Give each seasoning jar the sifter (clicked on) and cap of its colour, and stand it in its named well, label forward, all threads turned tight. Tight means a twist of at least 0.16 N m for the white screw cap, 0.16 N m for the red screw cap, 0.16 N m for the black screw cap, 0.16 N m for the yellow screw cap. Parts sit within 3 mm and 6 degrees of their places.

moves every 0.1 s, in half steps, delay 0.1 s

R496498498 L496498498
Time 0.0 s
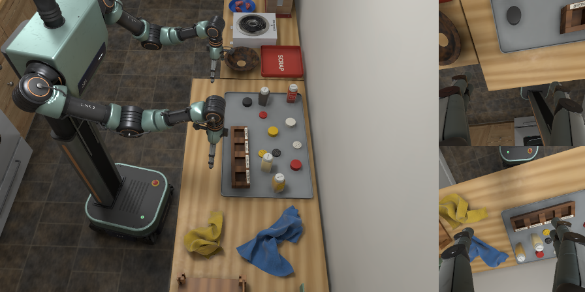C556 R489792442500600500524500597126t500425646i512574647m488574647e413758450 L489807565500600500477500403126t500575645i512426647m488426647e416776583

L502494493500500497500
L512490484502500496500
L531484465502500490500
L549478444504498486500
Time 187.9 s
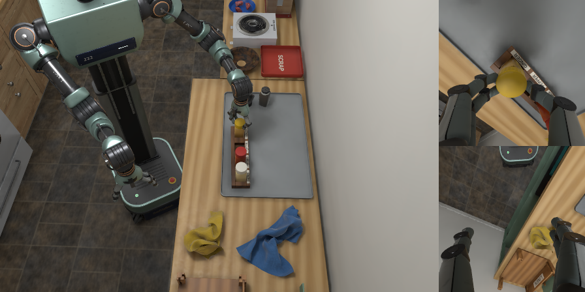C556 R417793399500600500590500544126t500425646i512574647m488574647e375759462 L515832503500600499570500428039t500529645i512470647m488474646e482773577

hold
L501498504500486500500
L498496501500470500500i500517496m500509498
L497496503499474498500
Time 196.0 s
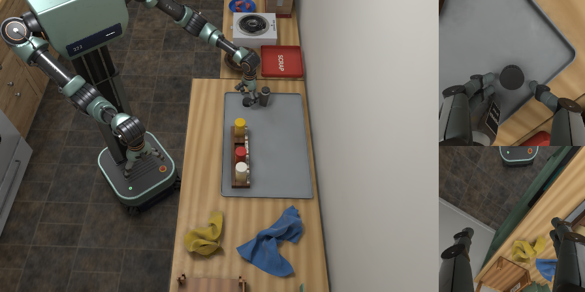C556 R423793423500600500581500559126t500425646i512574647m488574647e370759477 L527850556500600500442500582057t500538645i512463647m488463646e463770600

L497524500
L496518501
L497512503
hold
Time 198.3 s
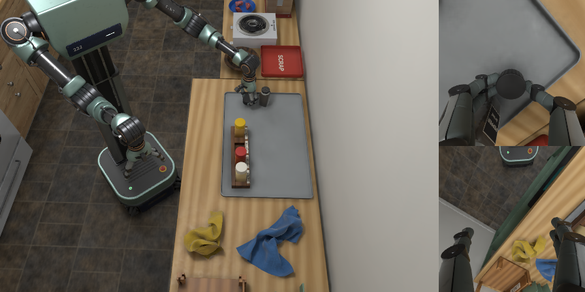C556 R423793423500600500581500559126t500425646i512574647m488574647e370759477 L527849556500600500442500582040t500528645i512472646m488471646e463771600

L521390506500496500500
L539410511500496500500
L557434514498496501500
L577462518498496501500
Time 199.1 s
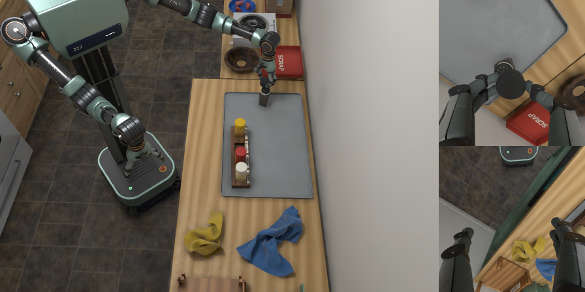C556 R423793423500600500581500559126t500425646i512574647m488574647e370759477 L549824561500600500437500578040t500528645i512472646m488471646e477757594

L522496507
L508496503
hold
L496498501502498499500
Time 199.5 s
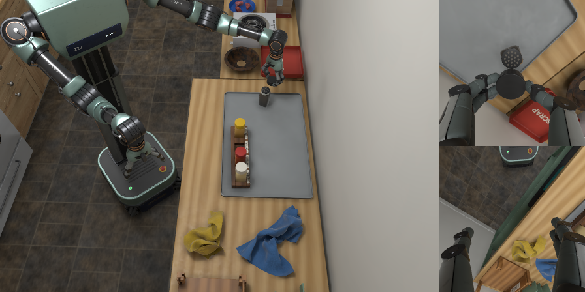C556 R423793423500600500581500559126t500425646i512574647m488574647e370759477 L556824562500600500437500578040t500528645i512472646m488471646e480753587

hold
hold
hold
hold
hold
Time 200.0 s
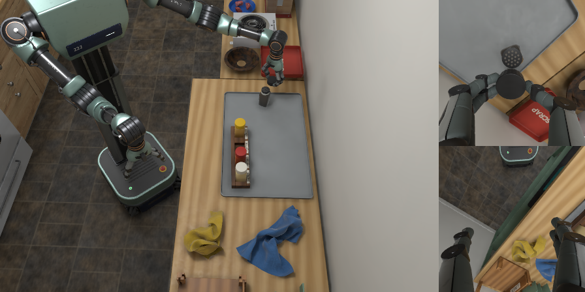C556 R423793423500600500581500559126t500425646i512574647m488574647e370759477 L556824562500600500437500577040t500528645i512472646m488471646e480753586

L493494501
hold
hold
hold
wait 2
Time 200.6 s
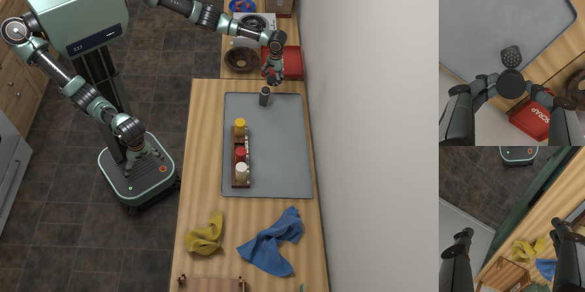C556 R423793423500600500581500559126t500425646i512574647m488574647e370759477 L556823562500600500437500577040t500528645i512472646m488471646e480754587

hold
L490498498499500496500
L482500492498500491500
L473502487498500489500
L467504484497500487500
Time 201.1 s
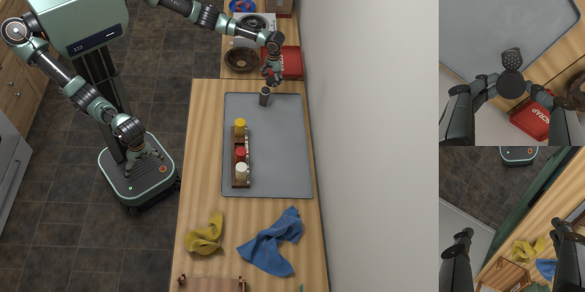C556 R423793423500600500581500559126t500425646i512574647m488574647e370759477 L554824561504600500437503577040t500528645i512472646m488471646e478756590

L466506482497500487500
L470508484497500487500
L477508486498500491500
L484508490498500494500
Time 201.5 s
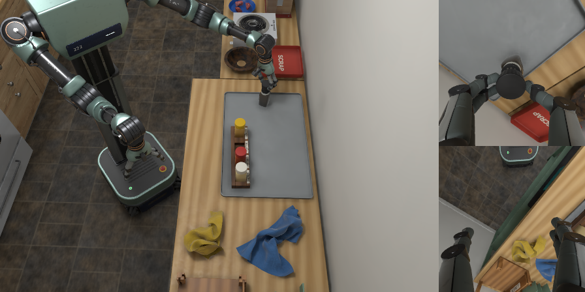C556 R423793423500600500581500559126t500425646i512574647m488574647e370759477 L548826557513599498437510577040t500528645i512472646m488471646e473760600

R497498500 L490506495
L494506500
L496506501
L498504501
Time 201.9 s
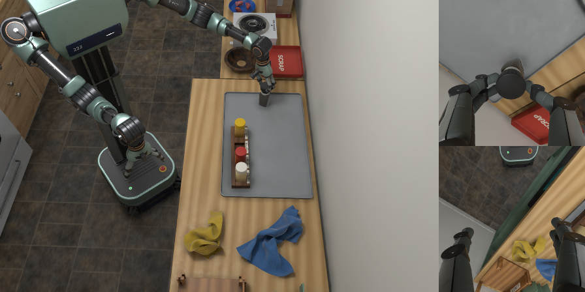C556 R423793423500600500581500559126t500425646i512574647m488574647e370759477 L547828556515599497437512577040t500528645i512472646m488471646e472761602

L500502500
L500500500
L500500500501500502500
L503498500
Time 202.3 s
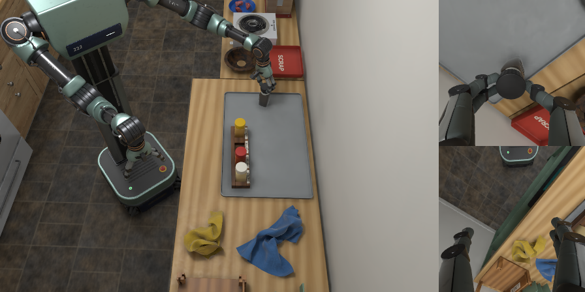C556 R423793423500600500581500559126t500425646i512574647m488574647e370759477 L547829556514599497437512577040t500528645i512472646m488471646e472762601

L503498500502500506500
L500500500502500511500
L499500498503500513500
L498502501503500513500
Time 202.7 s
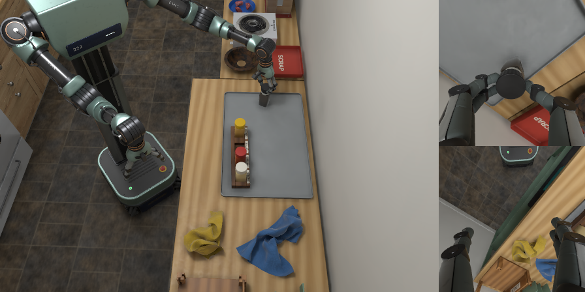C556 R423793423500600500581500559126t500425646i512574647m488574647e370759477 L548830556509600498437507577040t500528645i512472646m488471646e473761596

L498504501502500511500
L496504501501500510500
hold
hold
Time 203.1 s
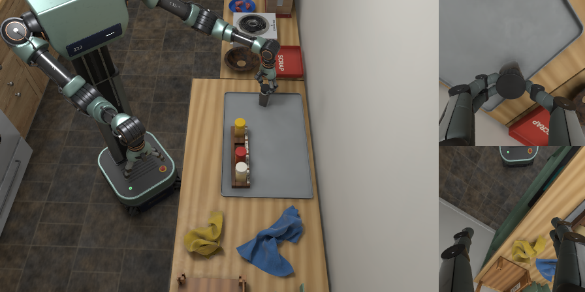C556 R423793423500600500581500559126t500425646i512574647m488574647e370759477 L548831556500600500437501577040t500528645i512472646m488471646e475760589

hold
L496504501
L496512501500504500500
L497512500500516500500
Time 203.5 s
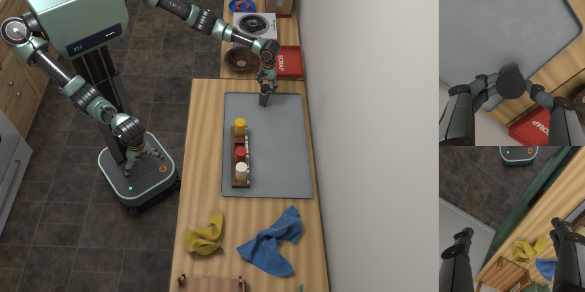C556 R423793423500600500581500559126t500425646i512574647m488574647e370759477 L548832556501600500437500577040t500528645i512472646m488471646e475760588

L497504500500534500500
L496504501500554500500
L497504500500570500500
L497504500500586500500
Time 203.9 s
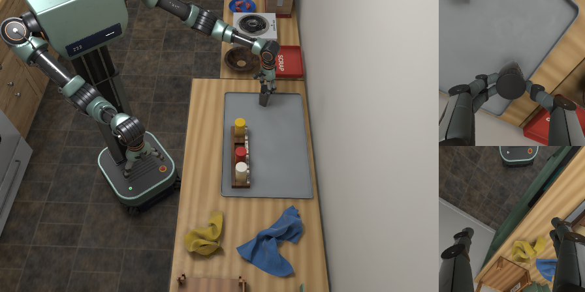C556 R423793423500600500581500559126t500425646i512574647m488574647e370759477 L548833556501600500460500592040t500528645i512472646m488471646e476760587

L497504500500596500500
L496504501500584500500
L494502500500562500500
L494500500500536500500
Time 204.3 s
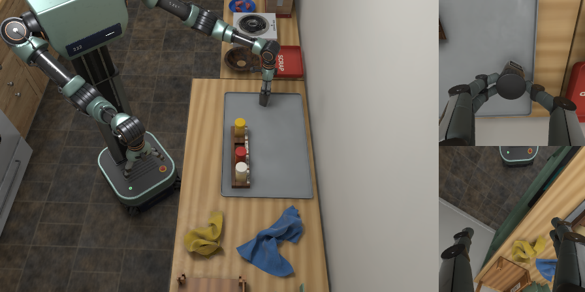C556 R423793423500600500581500559126t500425646i512574647m488574647e370759477 L549833556501600500518500598040t500528645i512472646m488471646e476760587

L494498500
L494496500
hold
hold
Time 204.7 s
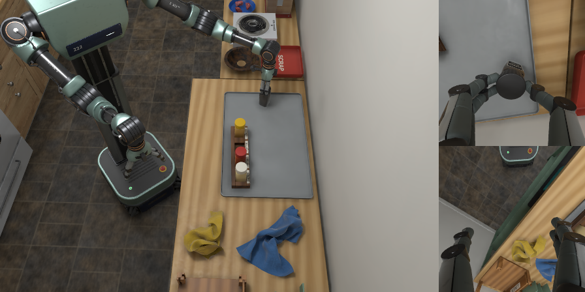C556 R423793423500600500581500559126t500425646i512574647m488574647e370759477 L549833556501600500529500596040t500528645i512472646m488471646e476760587

hold
L496496501
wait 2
L496482501t500472489i500524492m500523493
L496464501500496500500t500470488i500525491m500524492
L497436500500476500500m500525492
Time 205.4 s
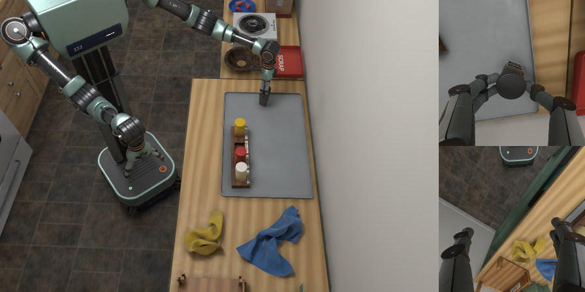C556 R423793423500600500581500559126t500425646i512574647m488574647e370759477 L548832556500600500529500596040t500528645i512472646m488471646e476760588

L497412500500452500500
L496396490500434500500
L499394477500422500500
L500402452500412500500
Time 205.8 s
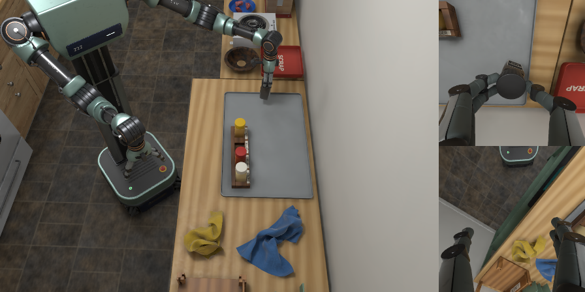C556 R423793423500600500581500559126t500425646i512574647m488574647e370759477 L549816555501600500500500600039t500528645i512472646m488471646e477757593

L502422432498408501500
L502446411498402501500
L499466402501398502500
L491482399501398502500
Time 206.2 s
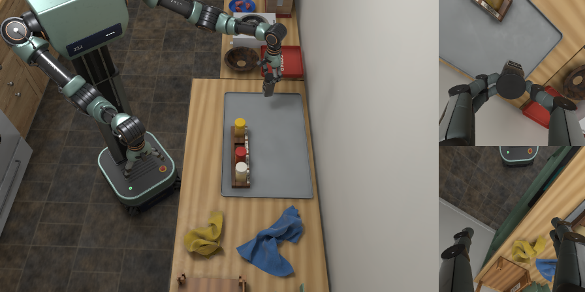C556 R423793423500600500581500559126t500425646i512574647m488574647e370759477 L550800542500600499439501579039t500528645i512472646m488471646e480753582

L487490400500398500500
L477494403500396497500
L468494406500394497500
L458496412500396500500
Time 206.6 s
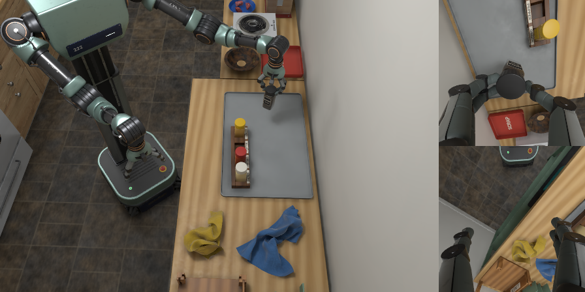C556 R423793423500600500581500559126t500425646i512574647m488574647e370759477 L548799521500600500402500517039t500528645i512472646m488471646e479750562

L446496411500394500500
L436498418500396500500
L431496427499400498500
L422500432499400498500
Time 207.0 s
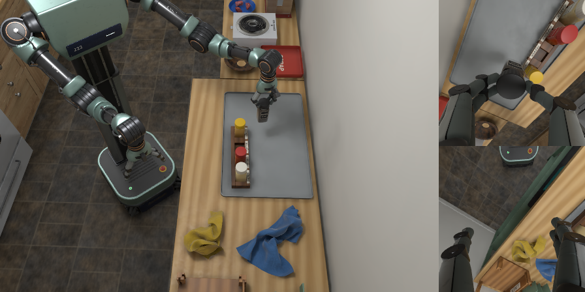C556 R423793423500600500581500559126t500425646i512574647m488574647e370760478 L539799503500600500415500447039t500528645i512472646m488471646e475750551

L418506436500402500500
L423520445500410500500
L431534451500418500500
L448554465500428500500
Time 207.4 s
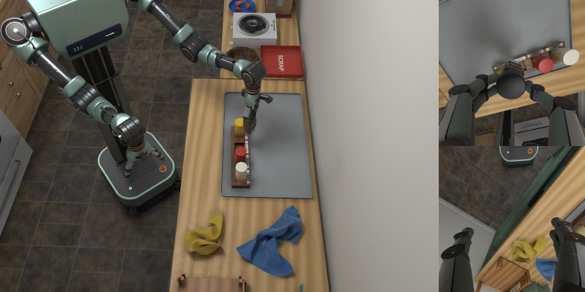C556 R423793423500600500581500559126t500425646i512574647m488574647e370759478 L523801489501600500468500405039t500528645i512472646m488471646e466757544

L462568478498434501500
L479570492498444501500
L490560498500456500500
L497544503500470500500
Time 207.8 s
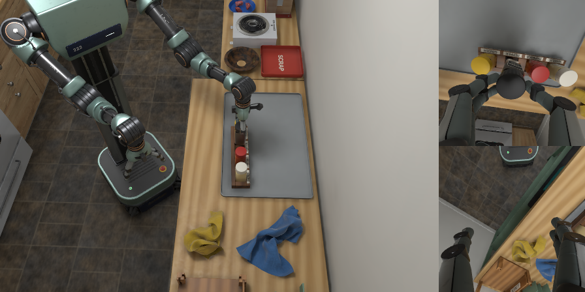C556 R423793423500600500581500559126t500425646i512574647m488574647e370759478 L515814484500600500514500401039t500528645i512472646m488471646e460762542

L497524503499484498500
L497508503499492498500
hold
hold
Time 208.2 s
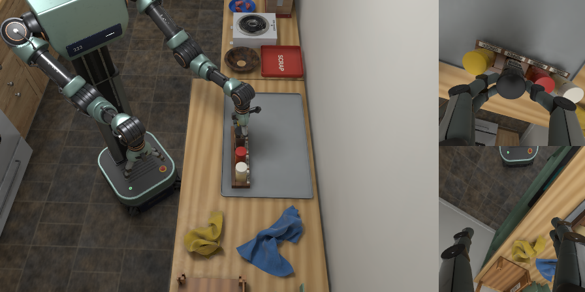C556 R423793423500600500581500559126t500425646i512574647m488574647e370759478 L515821484500600500529500404039t500528645i512472646m488471646e459762542

hold
hold
L497496500
L498496501
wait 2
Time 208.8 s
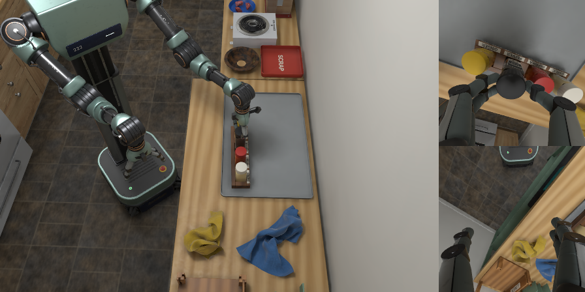C556 R423793423500600500581500559126t500425646i512574647m488574647e370759478 L515821484500600500529499404039t500528645i512472646m488471646e460762542

hold
hold
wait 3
L502502506494500508500
L506508510488500513500
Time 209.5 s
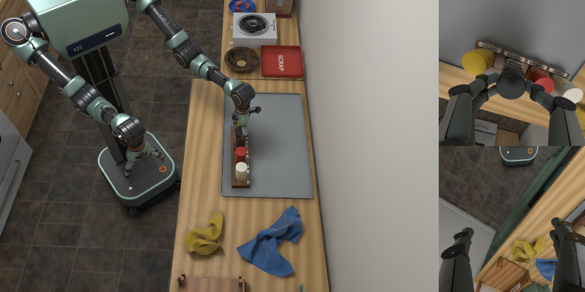C556 R423793423500600500581500559126t500425646i512574647m488574647e370759478 L516821484500600500529499404039t500528645i512472646m488471646e460762542

L510510515485498516500
L508512515485500513500
L504508510491500508500
L497506505
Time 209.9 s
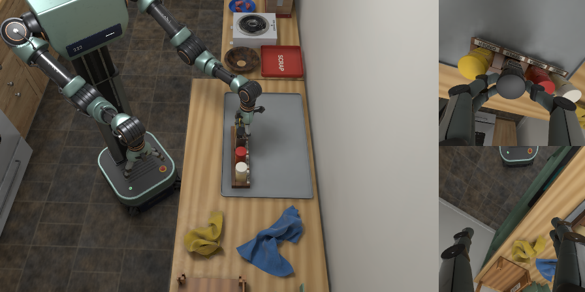C556 R423793423500600500581500559126t500425646i512574647m488574647e370759478 L518824486490599490529494405039t500528645i512472646m488471646e464760545

L498500504
L501498507
L505496509
L505496509
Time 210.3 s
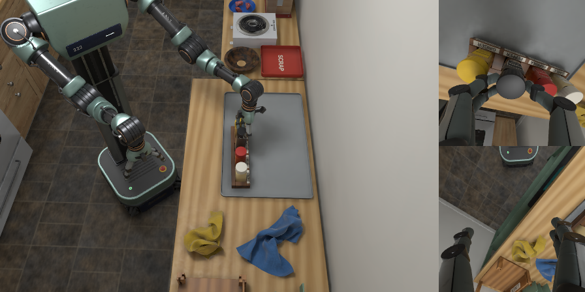C556 R423793423500600500581500559126t500425646i512574647m488574647e370759478 L518826487489599489529493405039t500528645i512472646m488471646e465760546

L500496506503500497500
L494496500505500493500
L485498492508500491500
L481500487512500487500
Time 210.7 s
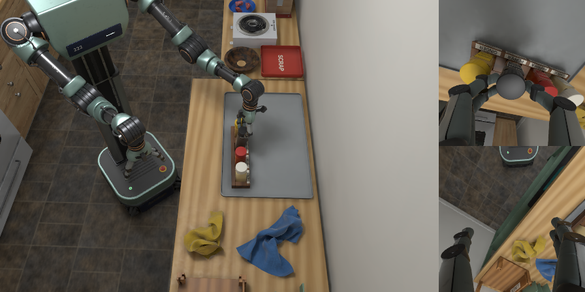C556 R423793423500600500581500559126t500425646i512574647m488574647e370759478 L519826487491599491529494405039t500528645i512472646m488472646e465760546

L478500484512500487500
L480502486512500489500
L488500492508500493500
hold
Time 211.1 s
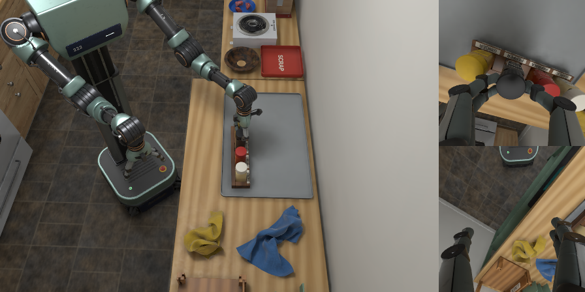C556 R423793423500600500581500559126t500425646i512574647m488574647e370759478 L516827485499600499529499404039t500528645i512472646m488472646e460761542

hold
hold
L494502502t500473490i500522493m500521493
L496510501t500476492i500520494m500519494
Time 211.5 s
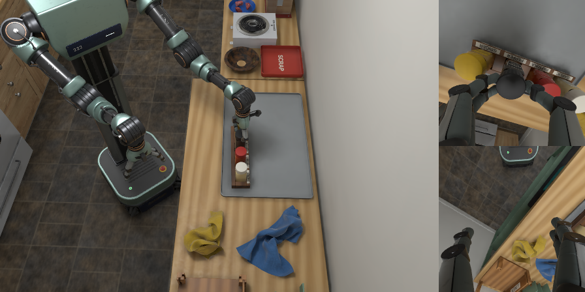C556 R423793423500600500581500559126t500425646i512574647m488574647e370759478 L516827484500600500529500404039t500528645i512472646m488472646e460761541

L496514501t500478493i500518495m500518495
L497512500t500480494i500517496m500516496
L496508501i500516496m500515496
L496502501499504498500t500481495
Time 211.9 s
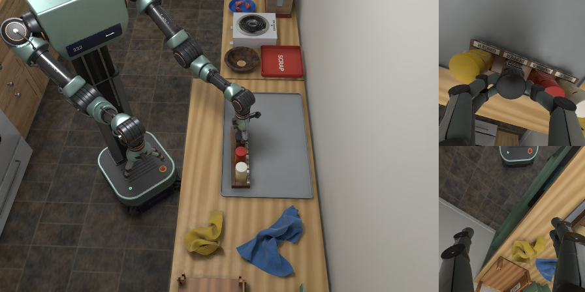C556 R423793423500600500581500559126t500425646i512574647m488574647e370759478 L516830484500600500529500404040t500529645i512472646m488471646e460761541

L494500502499520498500t500482495i500515496m500514496
L494502502500540500500
L496502501500564500500
L496502501500582500500t500482495i500514497m500513497
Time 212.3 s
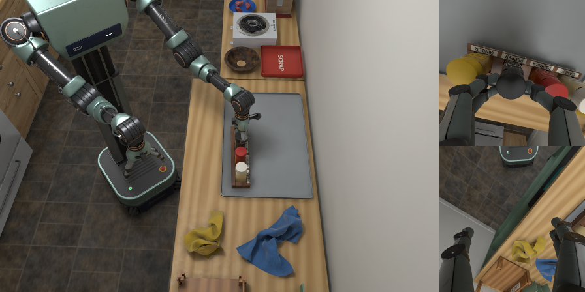C556 R423793423500600500581500559126t500425646i512574647m488574647e370759478 L516831484500600500515500401040t500529645i512472646m488472646e460761541

L494502502500600500500
L494502502500612500500t500483495
L494502502500620500500
L494502502500618500500
